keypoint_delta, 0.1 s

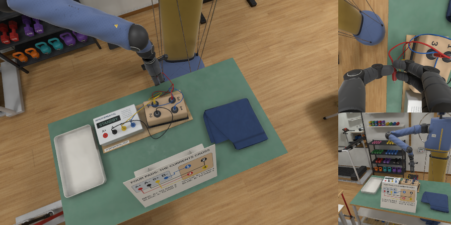R -92 880 485, 11 99 5, 34 1 -94, 0, tips 0 -14 158, 15 5 160, -15 14 161. Base. Camera 1047, -3 95 30, 100 3 0

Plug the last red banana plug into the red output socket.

R448496477516499495510498502t500507497i500494497m500491496 B500500500
